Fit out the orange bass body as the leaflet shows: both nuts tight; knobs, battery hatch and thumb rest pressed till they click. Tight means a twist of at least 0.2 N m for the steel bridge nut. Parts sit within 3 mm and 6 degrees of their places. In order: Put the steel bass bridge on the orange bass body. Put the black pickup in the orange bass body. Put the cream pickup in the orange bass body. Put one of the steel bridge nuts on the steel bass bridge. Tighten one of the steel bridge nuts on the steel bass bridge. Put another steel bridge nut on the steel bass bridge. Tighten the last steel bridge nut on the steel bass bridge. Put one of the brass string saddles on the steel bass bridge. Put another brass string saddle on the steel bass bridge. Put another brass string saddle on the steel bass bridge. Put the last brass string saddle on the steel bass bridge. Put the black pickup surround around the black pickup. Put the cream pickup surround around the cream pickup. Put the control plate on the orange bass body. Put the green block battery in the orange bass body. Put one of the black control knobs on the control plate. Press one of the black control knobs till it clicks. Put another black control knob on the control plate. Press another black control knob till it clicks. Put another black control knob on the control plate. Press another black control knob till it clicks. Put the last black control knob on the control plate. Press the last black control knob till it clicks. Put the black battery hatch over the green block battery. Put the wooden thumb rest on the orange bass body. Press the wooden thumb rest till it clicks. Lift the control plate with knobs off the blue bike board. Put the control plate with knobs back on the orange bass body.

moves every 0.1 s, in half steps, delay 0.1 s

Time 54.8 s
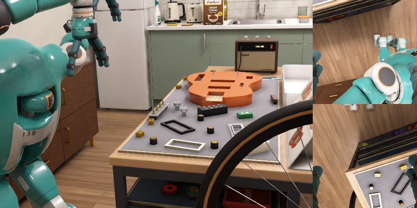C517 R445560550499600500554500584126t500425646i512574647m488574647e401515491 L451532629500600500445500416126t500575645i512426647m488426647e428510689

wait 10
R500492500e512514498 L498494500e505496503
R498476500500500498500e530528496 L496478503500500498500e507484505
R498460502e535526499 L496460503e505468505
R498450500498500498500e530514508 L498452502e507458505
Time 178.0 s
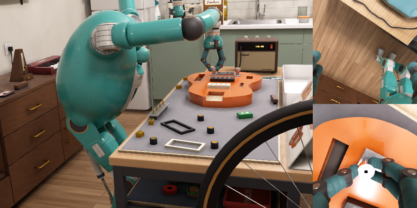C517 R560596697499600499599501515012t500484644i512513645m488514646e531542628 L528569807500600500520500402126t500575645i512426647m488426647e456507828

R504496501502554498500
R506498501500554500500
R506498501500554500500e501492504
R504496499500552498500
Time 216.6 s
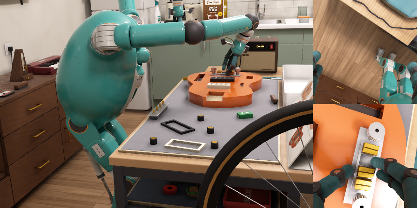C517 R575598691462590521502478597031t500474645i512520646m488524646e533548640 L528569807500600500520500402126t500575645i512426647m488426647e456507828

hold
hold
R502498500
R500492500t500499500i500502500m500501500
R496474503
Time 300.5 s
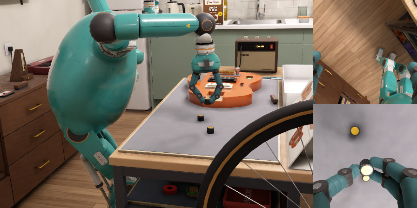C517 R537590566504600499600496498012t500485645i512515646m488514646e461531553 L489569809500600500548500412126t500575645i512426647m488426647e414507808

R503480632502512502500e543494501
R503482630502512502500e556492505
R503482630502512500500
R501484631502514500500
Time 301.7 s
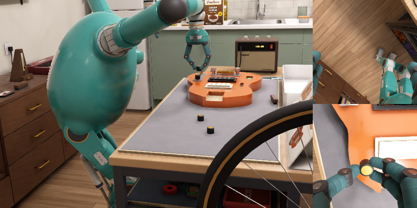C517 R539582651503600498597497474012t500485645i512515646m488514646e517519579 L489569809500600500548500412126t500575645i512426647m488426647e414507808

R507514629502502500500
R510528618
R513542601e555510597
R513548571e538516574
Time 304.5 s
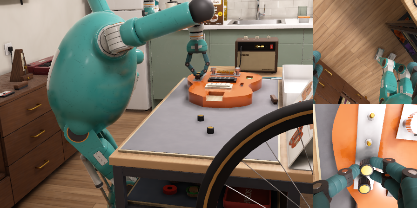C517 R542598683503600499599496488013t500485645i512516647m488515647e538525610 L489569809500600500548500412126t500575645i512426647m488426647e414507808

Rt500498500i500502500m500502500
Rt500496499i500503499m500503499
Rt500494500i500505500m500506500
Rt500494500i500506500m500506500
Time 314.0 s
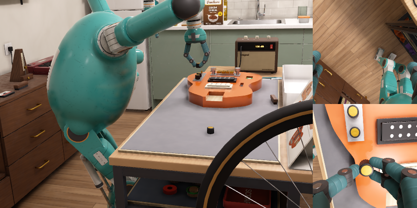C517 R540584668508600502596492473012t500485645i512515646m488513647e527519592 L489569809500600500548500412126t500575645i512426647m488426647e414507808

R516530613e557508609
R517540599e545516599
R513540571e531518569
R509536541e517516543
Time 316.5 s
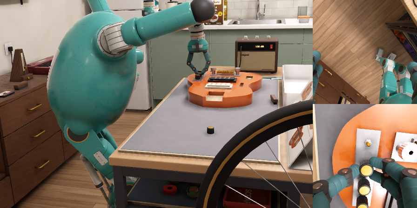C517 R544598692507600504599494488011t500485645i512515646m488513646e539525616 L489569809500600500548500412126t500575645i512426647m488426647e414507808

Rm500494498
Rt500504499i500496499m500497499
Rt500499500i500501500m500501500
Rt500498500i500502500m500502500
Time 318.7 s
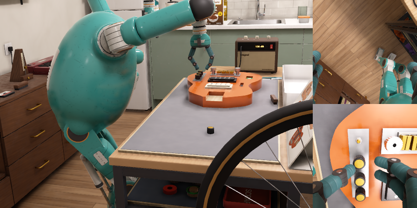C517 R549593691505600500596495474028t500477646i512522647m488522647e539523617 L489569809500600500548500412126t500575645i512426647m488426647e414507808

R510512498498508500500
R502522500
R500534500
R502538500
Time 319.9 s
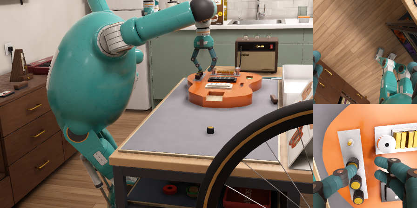C517 R550594691503600499595497468026t500479645i512522647m488522647e540525618 L489569809500600499548500412126t500575645i512426647m488426647e414507808

R492464453499496496500t500491502i500503500m500503500e482476453
R489468408500488498500t500500498e466478413
R489484378500476500500t500503497i500502500e453492381
R488494366500464500500e441506373
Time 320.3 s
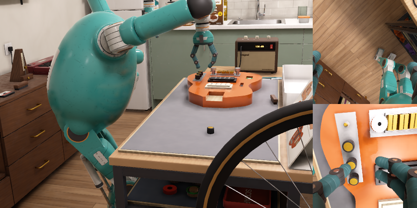C517 R549588677505600499596495474037t500471648i512525647m488524647e533521600 L489569809500600499548499412126t500575645i512426647m488426647e414507808

R488496366498456500500e429510374
R488504366498450500500e416514383
R488508366498446500500e407516395
R488508364496444501500
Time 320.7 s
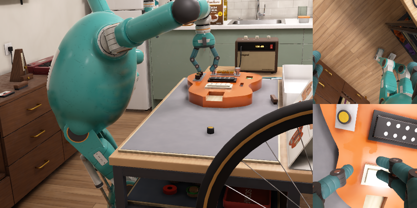C517 R546588648505600500600495508034t500474646i512525647m488525647e515524574 L489569809500600499548499412126t500575645i512426647m488426647e414507808

R488506364496444501500
R488510366498442500500
R488510366498442500500
R488512366496442501500
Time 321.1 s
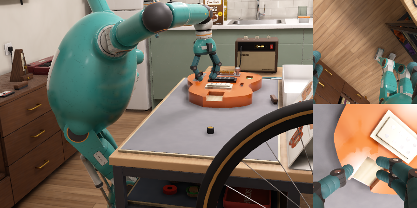C517 R543589619505600502588495548034t500474645i512525647m488525647e490527559 L489569809500600499548499412126t500575645i512426647m488426647e414507808

R488512366496444501500
R488514366498444500500e412508482
R488516366498446500500e424510487
R491518367498450500500e439508492
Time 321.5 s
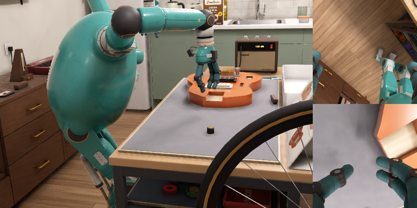C517 R541592593504600502566496575034t500474645i512525647m488525647e474528555 L489569809500600499548499412126t500575645i512426647m488426647e414507808

R489520368496454501500e454504497
R489520368496458501500e465502499
R489524371498470500500e477506499
R490526375498482500500
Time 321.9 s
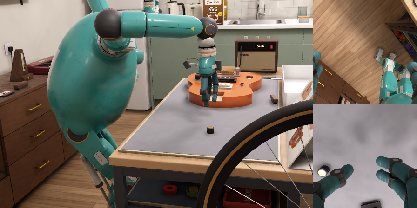C517 R538596561502600503535497594034t500474645i512525647m488525647e462529553 L489569809500600499548499412126t500575645i512426647m488426647e414507808

R493528399498490498500
R494530434
R497522468
R500510490
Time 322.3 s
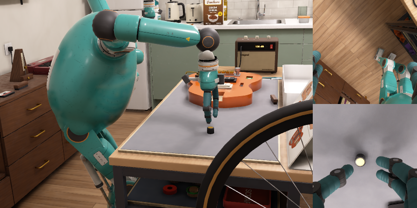C517 R537602542503600503529497596034t500474645i512525647m488525647e462529553 L489569809500600500548500412126t500575645i512426647m488426647e414507808

hold
hold
hold
R500500500
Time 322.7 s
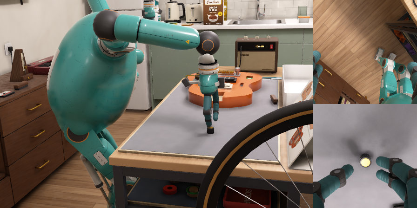C517 R537603542503600502529497596034t500474645i512525647m488525647e462529553 L489569809500600500548500412126t500575645i512426647m488426647e414507808

hold
R500500502
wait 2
R500502500t500501500i500499500m500499500
R500514502503500504500t500502500i500498500
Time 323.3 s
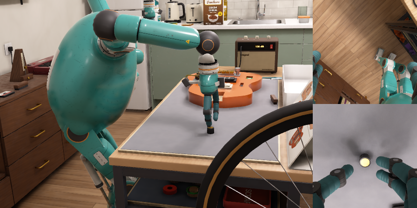C517 R537603542503600502529497596034t500474645i512525647m488525647e462529553 L489569809500600500548500412126t500575645i512426647m488426647e414507808

R500528502503500505500t500505499i500496499m500496499
R502532502t500501500i500499500m500499500
R500528502t500505499i500496499m500496499
R500516502t500501500i500499500m500499500
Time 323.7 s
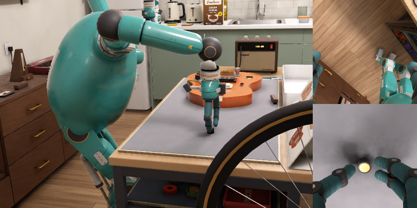C517 R537609542500600503529497596028t500477645i512522646m488523646e466529553 L489569809500600500548500412126t500575645i512426647m488426647e414507808

Rt500503500i500498500m500498500
R500500500t500499500i500501500m500501500
Rt500503500i500497500m500497500
Rt500504500i500496500m500496500
hold
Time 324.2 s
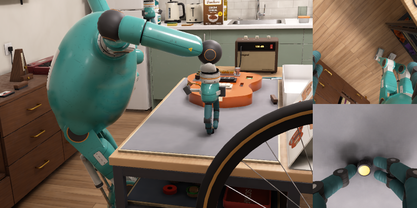C517 R537610542501600503529497596022t500481645i512519646m488520646e466529553 L489569809500600500548500412126t500575645i512426647m488426647e414507808

Rt500504500i500496500m500496500
Rt500504500i500496500m500496500
Ri500496500m500496500
Rt500499500i500501500m500496500
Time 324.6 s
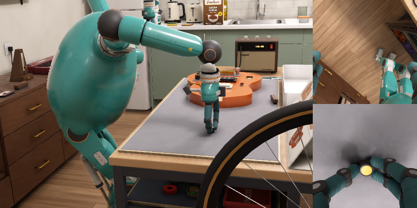C517 R537610542501600503529497596015t500484645i512516647m488516646e466529553 L489569809500600500548500412126t500575645i512426647m488426647e414507808

Rt500502499i500499499m500499499
Rt500506498i500496499m500497499
Rt500510496i500493498m500496498
Rt500507498i500495499m500496499
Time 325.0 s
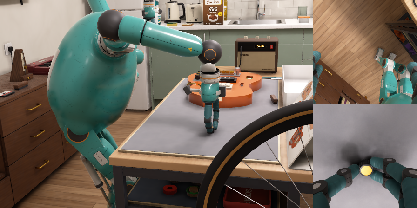C517 R537610542501600503529497596013t500485645i512515646m488515646e466529553 L489569809500600500548500412126t500575645i512426647m488426647e414507808

Rm500495499
Ri500495498m500495498
Rt500506498
Ri500494498
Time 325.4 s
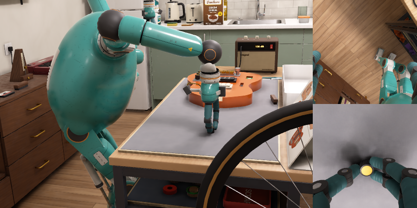C517 R537610542501600503529497596013t500485645i512515646m488515646e466529553 L489569809500600500548500412126t500575645i512426647m488426647e414507808

R500496502t500507497
R502480508
R503462522t500508497m500495498
R505448554500496500500m500494498
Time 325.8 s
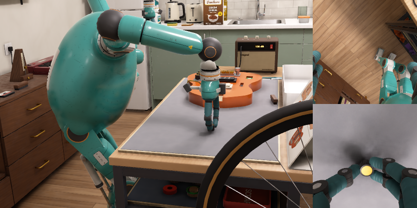C517 R537605544501600503529497596013t500485645i512515646m488515646e465529553 L489569809500600500548500412126t500575645i512426647m488426647e414507808

R505444585500490500500i500494498
R508450607500480500500e502504500
R510458618500468500500t500509497i500493498m500493498e516506499
R513466622500460500500
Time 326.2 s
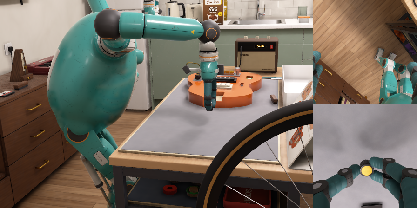C517 R539595566501600503515497599012t500485645i512515646m488515646e465529553 L489569809500600500548500412126t500575645i512426647m488426647e414507808

R511474622502454502500
R510480625502450502500
R510482627502448500500
R512484626502446500500
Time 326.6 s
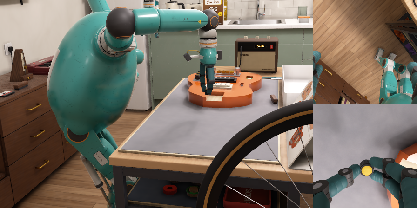C517 R541590593499600503479497598012t500486645i512515646m488515646e476528555 L489569809500600500548500412126t500575645i512426647m488426647e414507808

R512486626502446500500
R512488626502444500500
R512490626500442502500
R512492626500442502500e603486552
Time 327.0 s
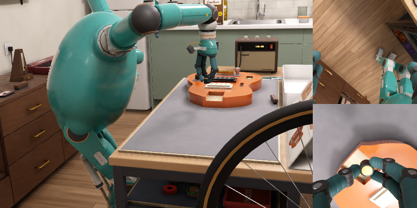C517 R544587620497600503441496580012t500486645i512515646m488515646e496526561 L489569809500600500548500412126t500575645i512426647m488426647e414507808

R510494627502444500500e599482565
R510494627502444500500e598484576
R510498627502444500500e596490588
R512500626502444500500e589494596
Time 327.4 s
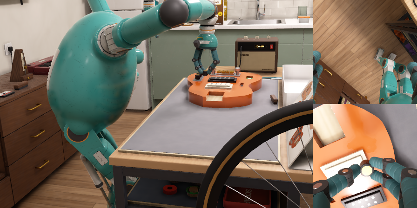C517 R546586647496600502413496549012t500486645i512515646m488515646e518523578 L489569809500600500548500412126t500575645i512426647m488426647e414507808

R512500626502446500500e583500605
R510502627502448502500e572498610
R508504627500450502500
R508506627500454500500
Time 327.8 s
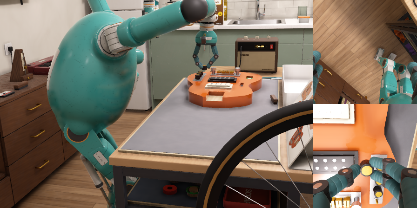C517 R548587674494600500401494512012t500486645i512515646m488515646e534523601 L489569809500600500548500412126t500575645i512426647m488426647e414507808

R508510627502458500500
R509514621502470500500e530514614
R504518607502482500500e518510607
R499522574502492498500
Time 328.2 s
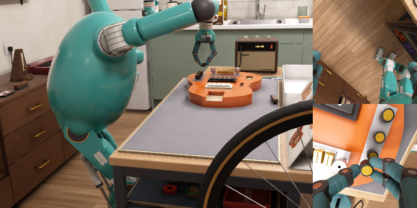C517 R550590700494600499401494489012t500486645i512515646m488515646e541526626 L489569809500600500548500412126t500575645i512426647m488426647e414507808

R498522537
R498514511
hold
hold
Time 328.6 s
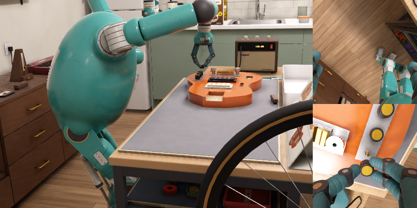C517 R549593705495600500401495487012t500486645i512515646m488515646e542527631 L489569809500600500548500412126t500575645i512426647m488426647e414507808

R500500500
R500502500
R499504496500496500500
R498504490498492500500
R498504488498490500500
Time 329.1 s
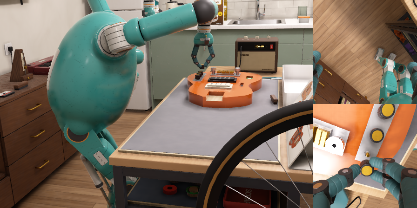C517 R549593704495600499401495485012t500486645i512515646m488515646e542528630 L489569809500600500548500412126t500575645i512426647m488426647e414507808

R498506490498488500500
R498506490500488500500
R498506490500490500500
R498506492500498500500
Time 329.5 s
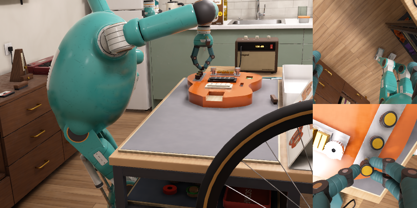C517 R548594702495600498403495477012t500486645i512515646m488515646e542529628 L489569809500600500548500412126t500575645i512426647m488426647e414507808

R499504496498514500500
R500504498500530500500
R500502500500538500500
R502504498500538500500e497490496
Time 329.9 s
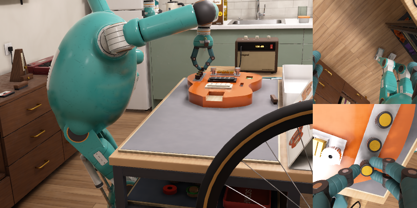C517 R548595701494600499400494494012t500486645i512515646m488515646e542529628 L489569809500600500548500412126t500575645i512426647m488426647e414507808

R502504498500538500500
R500504500500528500500
R500508500500504500500
R500512500500486500500
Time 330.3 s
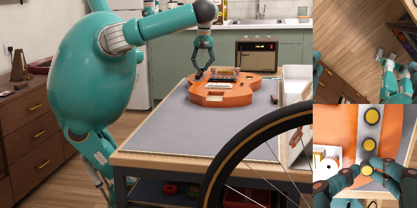C517 R548596701495600500401495512012t500486645i512515646m488515646e542528627 L489569809500600500548500412126t500575645i512426647m488426647e414507808

R500510500500482500500
R500506500500488500500
hold
R500500500
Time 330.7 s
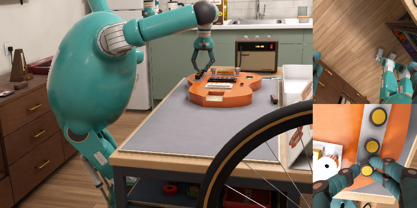C517 R548598701494600499400494503012t500486645i512515646m488515646e542529627 L489569809500600500548500412126t500575645i512426647m488426647e414507808

hold
Rt500505498i500495498m500496499
Rt500501500i500499500m500499500
Rt500499500i500501500m500501500
Rt500498500i500503500m500503500
Rt500497500i500504500m500504500
Rt500493500i500506500m500506500
Rm500505500
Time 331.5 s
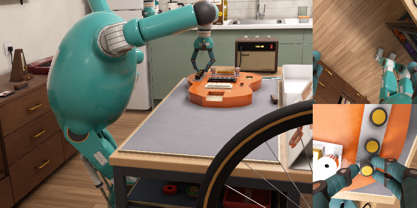C517 R548598701494600499400494503021t500481645i512519647m488520646e542529628 L489569809500600500548500412126t500575645i512426647m488426647e414507808

Rm500503500
Rt500498500
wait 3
R500498500
hold
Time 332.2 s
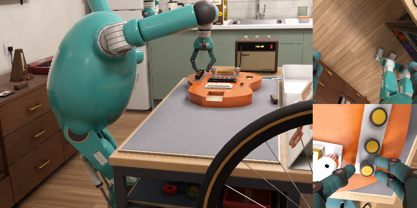C517 R548598701494600499400494503028t500477646i512522647m488522647e542529628 L489569809500600500548500412126t500575645i512426647m488426647e414507808

R500494500
R500484500
R496476501
R484478501
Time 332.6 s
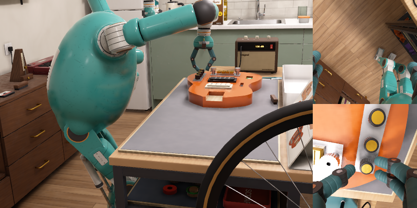C517 R548595701494600499400495503028t500477646i512522647m488522647e542528627 L489569809500600500548500412126t500575645i512426647m488426647e414507808

R472488502
R468498503502500500500
R474504501
R486510501e498494502
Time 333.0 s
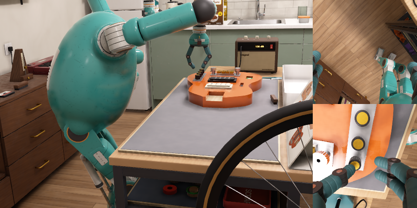C517 R542593702495600500400495503028t500477646i512522647m488522647e541527627 L489569809500600500548500412126t500575645i512426647m488426647e414507808

R496518501e501502504
R498530500e505516503
R498538500e506522501
R496538499t500497502e505516503
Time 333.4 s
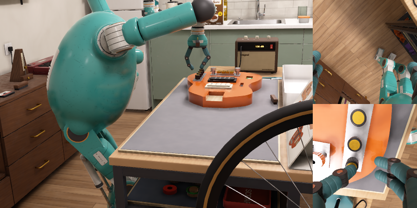C517 R543595702497600501400497504026t500480643i512522647m488522647e541526627 L489569809500600500548500412126t500575645i512426647m488426647e414507808

Rt500496503e505516503
Rt500494504
hold
R494528499t500493505
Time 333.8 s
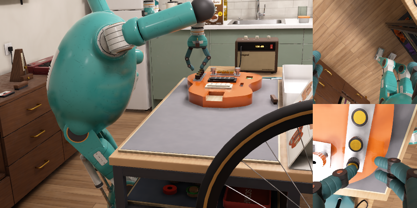C517 R543595702498600501400498504025t500480643i512522647m488522647e541526627 L489569809500600500548500412126t500575645i512426647m488426647e414507808

R496512499
R499494494t500492505
R504476489
R511464467499506504500t500504501i500495500m500495500
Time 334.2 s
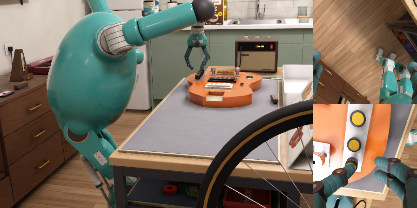C517 R542593701496600500400496503032t500473648i512522647m488522647e541525626 L489569809500600499548500412126t500575645i512426647m488426647e414507808

R519464426500518502500t500508498
R528476390500536502500t500508498i500495500m500495500e476482395
R533486373498562502500t500504498e462482387
R533492373496582501500
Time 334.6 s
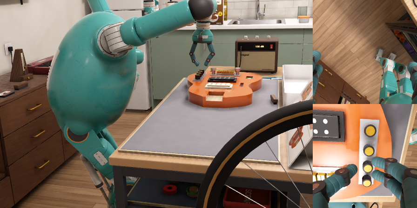C517 R548587680495600501405495530019t500481646i512517647m488517647e535522606 L489569809500600499548499412126t500575645i512426647m488426647e414507808

R531496375496594501500
R530500377496598501500
R530500379496598501500
R531502383496600501500e441500424
